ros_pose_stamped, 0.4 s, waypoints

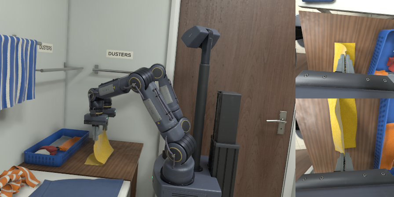R 487 -178 143, -3 0 -100, 100 0 -3, 2. L 487 29 142, -2 0 -100, 100 0 -2, 2. Base. Camera 131 1373 552, 8 -99 -13, -99 -9 8
right_pose: {position: {x: 0.4872, y: -0.1778, z: 0.1429}, orientation: {x: -0.707, y: -0.707, z: 0.010, w: 0.009}}
right_gripper: {position: 0.0019}
left_pose: {position: {x: 0.4866, y: 0.0287, z: 0.1423}, orientation: {x: -0.706, y: -0.708, z: 0.009, w: 0.008}}
left_gripper: {position: 0.0019}
base: {forward: 0.0000, left: 0.0000, turn_left: 0.000}

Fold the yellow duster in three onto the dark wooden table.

right_pose: {position: {x: 0.5133, y: -0.1782, z: 0.1236}, orientation: {x: -0.706, y: -0.708, z: 0.017, w: 0.021}}
right_gripper: {position: 0.0000}
left_pose: {position: {x: 0.5126, y: 0.0280, z: 0.1228}, orientation: {x: -0.706, y: -0.708, z: 0.020, w: 0.022}}
left_gripper: {position: 0.0003}
base: {forward: -0.0001, left: -0.0001, turn_left: 0.000}
